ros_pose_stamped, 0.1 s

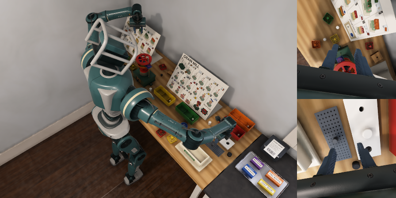R 434 -547 77, 1 3 -100, 100 -6 1, 47. L 483 356 363, 16 20 -97, 78 -62 0, 37. Base. Camera -333 -783 1371, 38 47 -79, 78 -63 0
right_pose: {position: {x: 0.4345, y: -0.5468, z: 0.0770}, orientation: {x: -0.727, y: -0.687, z: -0.014, w: 0.007}}
right_gripper: {position: 0.0474}
left_pose: {position: {x: 0.4832, y: 0.3559, z: 0.3632}, orientation: {x: -0.894, y: -0.431, z: -0.115, w: 0.055}}
left_gripper: {position: 0.0373}
base: {forward: 0.0000, left: 0.0000, turn_left: 0.000}

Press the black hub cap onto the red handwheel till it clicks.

right_pose: {position: {x: 0.4359, y: -0.5784, z: 0.0680}, orientation: {x: -0.711, y: -0.703, z: -0.001, w: 0.001}}
left_pose: {position: {x: 0.4832, y: 0.3558, z: 0.3631}, orientation: {x: -0.893, y: -0.431, z: -0.114, w: 0.055}}
base: {forward: 0.0000, left: -0.0002, turn_left: 0.000}
